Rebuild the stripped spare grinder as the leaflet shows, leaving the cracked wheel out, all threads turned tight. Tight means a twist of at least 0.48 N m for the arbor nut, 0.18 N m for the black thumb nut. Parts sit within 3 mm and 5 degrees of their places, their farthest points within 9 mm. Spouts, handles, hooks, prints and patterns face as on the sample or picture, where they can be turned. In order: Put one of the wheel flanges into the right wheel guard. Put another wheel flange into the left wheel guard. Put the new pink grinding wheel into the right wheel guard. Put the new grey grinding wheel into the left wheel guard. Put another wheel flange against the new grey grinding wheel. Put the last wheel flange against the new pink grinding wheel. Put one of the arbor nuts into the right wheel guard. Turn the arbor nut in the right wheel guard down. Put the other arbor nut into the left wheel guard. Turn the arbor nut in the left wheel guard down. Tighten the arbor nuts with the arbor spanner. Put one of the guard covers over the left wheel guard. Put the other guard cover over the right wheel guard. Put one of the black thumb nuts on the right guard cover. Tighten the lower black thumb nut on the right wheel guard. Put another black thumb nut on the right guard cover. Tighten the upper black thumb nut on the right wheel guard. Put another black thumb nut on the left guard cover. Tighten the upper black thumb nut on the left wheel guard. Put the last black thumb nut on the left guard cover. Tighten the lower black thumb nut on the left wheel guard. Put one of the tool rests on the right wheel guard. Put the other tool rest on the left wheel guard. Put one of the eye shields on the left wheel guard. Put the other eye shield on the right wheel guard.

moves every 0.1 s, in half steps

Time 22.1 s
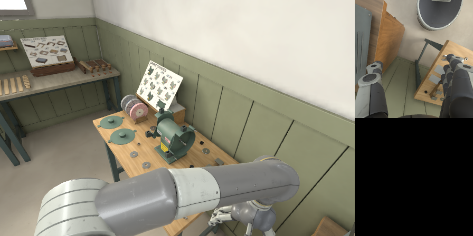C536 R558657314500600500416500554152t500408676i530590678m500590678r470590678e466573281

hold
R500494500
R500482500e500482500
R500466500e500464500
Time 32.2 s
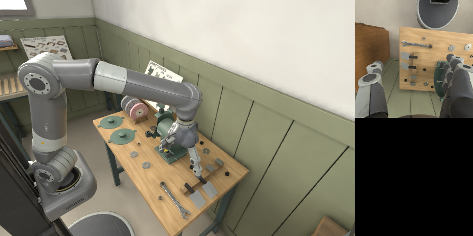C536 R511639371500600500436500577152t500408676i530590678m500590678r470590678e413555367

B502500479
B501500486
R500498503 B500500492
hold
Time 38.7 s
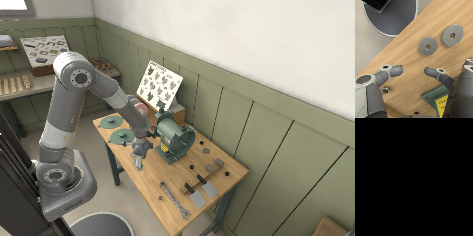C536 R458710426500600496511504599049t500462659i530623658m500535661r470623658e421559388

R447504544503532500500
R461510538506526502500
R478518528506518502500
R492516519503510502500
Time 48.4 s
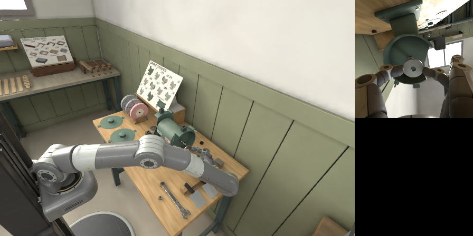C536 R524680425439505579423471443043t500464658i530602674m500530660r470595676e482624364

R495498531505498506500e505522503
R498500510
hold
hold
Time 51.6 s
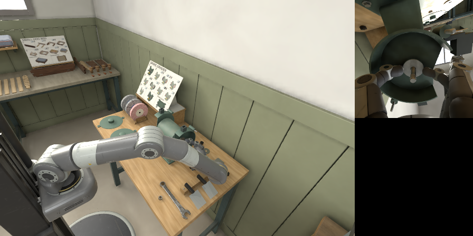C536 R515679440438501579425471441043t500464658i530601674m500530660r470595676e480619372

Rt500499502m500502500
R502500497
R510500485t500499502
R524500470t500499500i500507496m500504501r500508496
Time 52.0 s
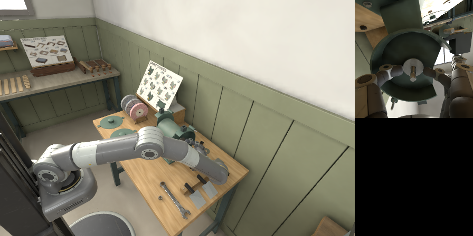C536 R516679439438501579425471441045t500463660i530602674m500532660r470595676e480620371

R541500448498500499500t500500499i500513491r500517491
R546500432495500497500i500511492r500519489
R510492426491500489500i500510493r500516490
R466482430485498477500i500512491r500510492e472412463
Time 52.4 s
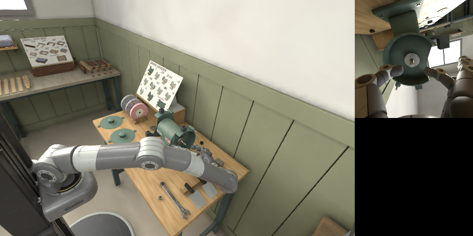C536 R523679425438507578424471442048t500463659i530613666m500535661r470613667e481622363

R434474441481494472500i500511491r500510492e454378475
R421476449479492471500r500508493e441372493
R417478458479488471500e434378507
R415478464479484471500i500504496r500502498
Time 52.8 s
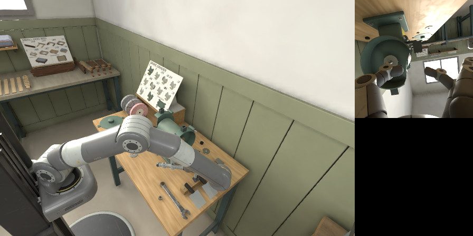C536 R507674413439531573421480442048t500463659i530621660m500535661r470622659e469595360

R415486474480482473500r500504497
R414494483480482473500i500504496
R414502493481480472500r500503497
R414508503482478473500
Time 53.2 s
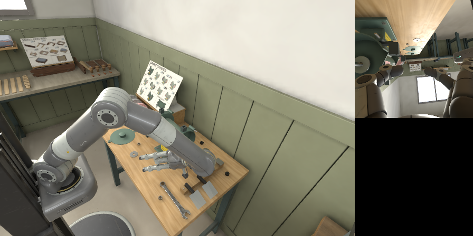C536 R488673409440553560425488435048t500463659i530621660m500535661r470625657e452575366

R419514511484476474500
R421518518484476474500
R422522523484476474500
R423526529484476474500
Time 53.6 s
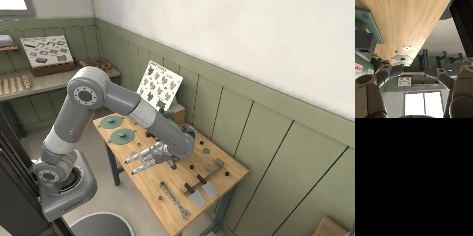C536 R470678412444571542435494424048t500463659i530621660m500535661r470625657e436564373

R427530534484478474500
R430532536485478472500
R430534541487476474500
R430538544487478474500
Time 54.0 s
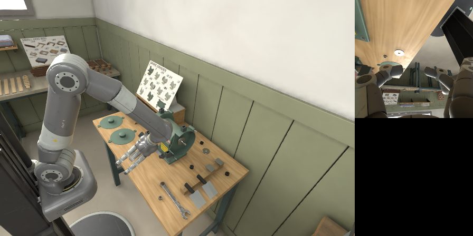C536 R455686420454585525449498414048t500463659i530621660m500535661r470625657e421557378

R432542548488480472500
R435546554489480470500
R449554565489480470500
R465562573489482470500
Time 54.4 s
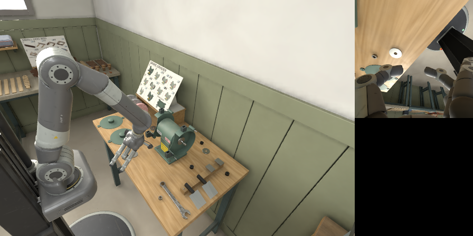C536 R442697431471595511463499407048t500463659i530621660m500535661r470625657e413555384

R486566578491484471500e524518556
R505564577494488474500
R513554561495492479500
R510542541499494484500
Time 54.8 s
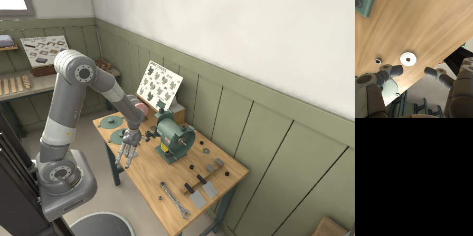C536 R441710447488599502472499404048t500463659i530621660m500535661r470625657e418561398

R505522521500496490500
hold
hold
R501500498
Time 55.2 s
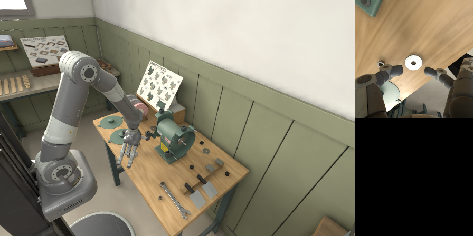C536 R442713450492600502474500403048t500463659i530621660m500535661r470625657e419562402

hold
hold
R498512499
R497524500
R497528500
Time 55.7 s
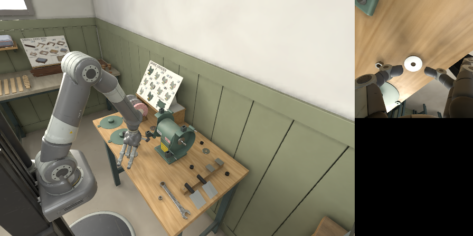C536 R441716450492600502474500403048t500463659i530621660m500535661r470625657e420563403

R500524500
R501520498
R501518498
R500510500
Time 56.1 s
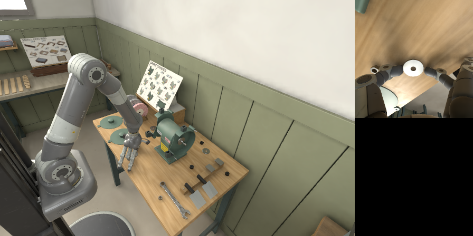C536 R441721450492600502474500403048t500463659i530622660m500535660r470625657e423566406

Ri500506494
R500504500
Rt500499501i500507494m500500501
Rt500503500i500503497m500496500
Rt500504500i500501499m500495500
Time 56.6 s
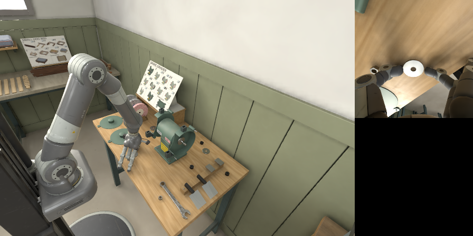C536 R441721450492600502474500403048t500463659i530626656m500535660r470625657e423566407

R500502500
Rt500499500m500495500
Rt500499500i500498501m500497499r500499501
Rt500501499i500495504m500495498r500494505
R500500500i500493506r500493506
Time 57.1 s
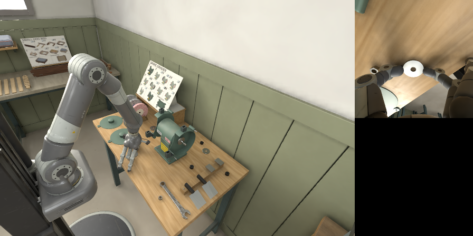C536 R442721450492600502474500403043t500464658i530622659m500531660r470622659e423566406

Rt500503499i500493506r500493506
Ri500492506r500492506
Rt500503498i500492506m500496499r500492506
Rt500504498i500492506m500495499r500492506
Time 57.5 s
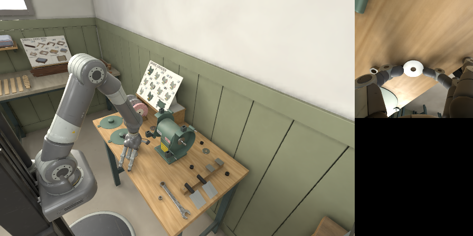C536 R441721449492600501474499404043t500464658i530619662m500531660r470613666e422566407

R500498500500500500500i500492506m500494498r500492505
R500486500502500501500t500504498m500493497r500492505
R498470503502500501500t500505498i500492506m500492497
R486452510490498498500i500492505m500491497r500494504
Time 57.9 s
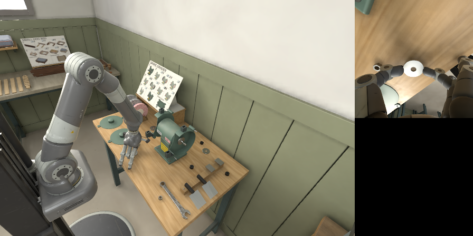C536 R441716450492600500474498404043t500465658i530611668m500531660r470605672e421564405

R475440519477498494500i500492505r500494503
R476436530470498491500i500492505
R489438536468496487500t500506498i500492505
R506444541465496483500i500493503r500496502
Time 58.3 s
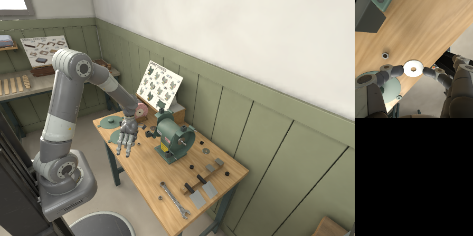C536 R438702456500598479475479405043t500465658i530601674m500531660r470599674e410562409

R514452542467498481500
R522458542469500478500
R528462540470500476500i500497501r500497501
R527466538471500475500
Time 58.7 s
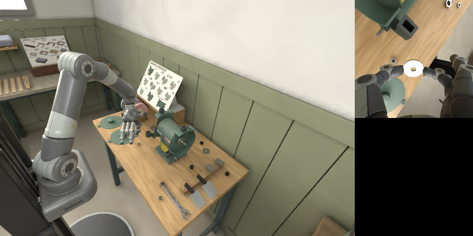C536 R443693464515589457471462412043t500465658i530597675m500531660r470595676e406568421

R528468537474500472500
R531470536476500471500
R532472535477502469500e485544556
R532474535479502468500
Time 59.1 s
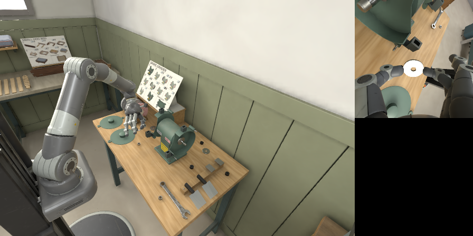C536 R450686472532575442461455420043t500465658i530595676m500531660r470594676e403577433

R532476535481504467500
R533480533483504466500
R534482531483506466500
R536486533485506465500
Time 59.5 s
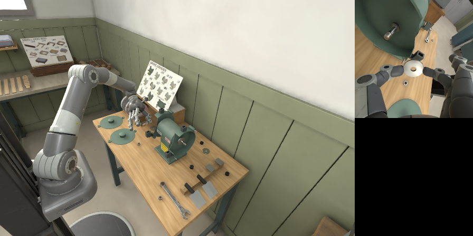C536 R458681479546557432446457427043t500465658i530595676m500531660r470594676e398588445

R539488532488506465500
R541492532488506465500
R546496532488506465500
R549498532488508465500
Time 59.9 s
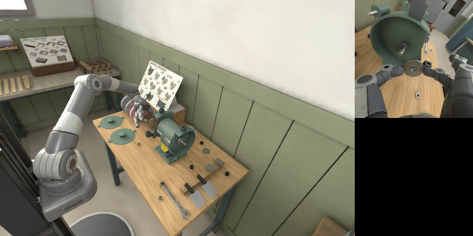C536 R467679486554538425432467434043t500465658i530595676m500531660r470594676e395605456

R548498529490508466500
R543502516491506471500
R535506503493504478500
R522504496498502486500
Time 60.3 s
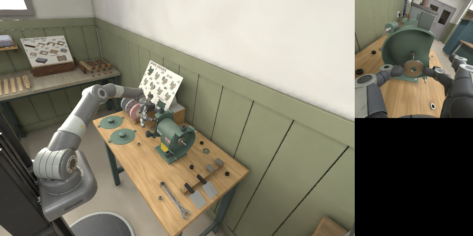C536 R476679489556523420424477440043t500465658i530595676m500531660r470594676e397623462

hold
hold
hold
hold
R504500498
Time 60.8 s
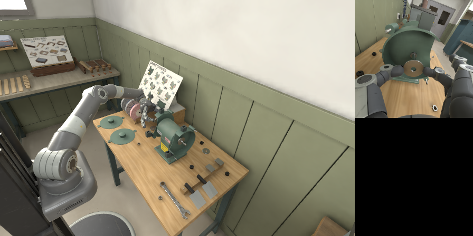C536 R476679489556522421424478439043t500465658i530595676m500531660r470594676e397624462

R505502496
R509502491
R508500489
R507498490
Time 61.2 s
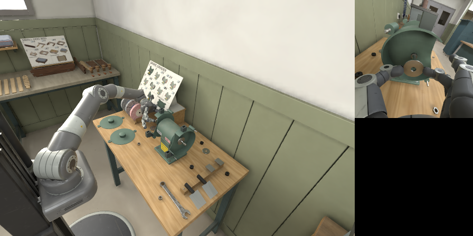C536 R478679487557522421424478439043t500465658i530595676m500531660r470594676e398623462

R506498492
R506500492
R506500492
hold
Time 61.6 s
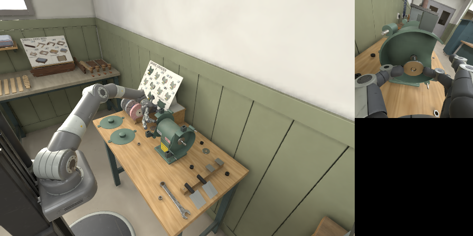C536 R479679485557522421424478439043t500465658i530595676m500531660r470594676e398621462

hold
hold
R507500493
R513500485
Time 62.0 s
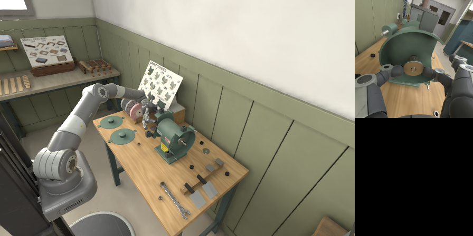C536 R479679485557522421424478439043t500465658i530595676m500531660r470594676e398621461

R515500479
R515500479
R518500478e513482492
R518500478e513482492
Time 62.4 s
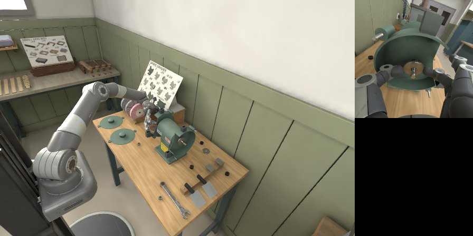C536 R483679480557522421424478439043t500465658i530595676m500531660r470594676e400617460

R514500480e509486494
R510500485e508490496
hold
R502500497
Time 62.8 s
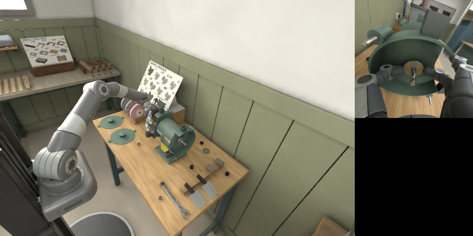C536 R485679478557522421424478439043t500465658i530595676m500531660r470594676e402615459

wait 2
Rt500503499m500495498
R501500498t500499500m500499500
R500500500t500499502m500501500
R498500503t500498503m500502500
R491500513
R479500527t500500501
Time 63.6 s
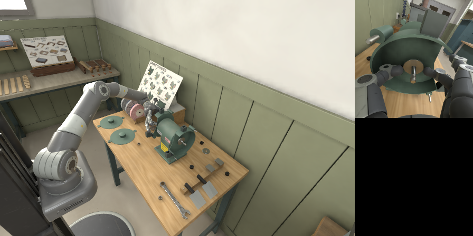C536 R484679479556523421424478439046t500463660i530595676m500533660r470594676e401616459

R461500548500498500500t500502498
R449498562500496503500t500501498i500508496m500502501r500509496
R444492558503488510500i500513493r500514493
R445486547508478516500i500520489m500502501r500519489
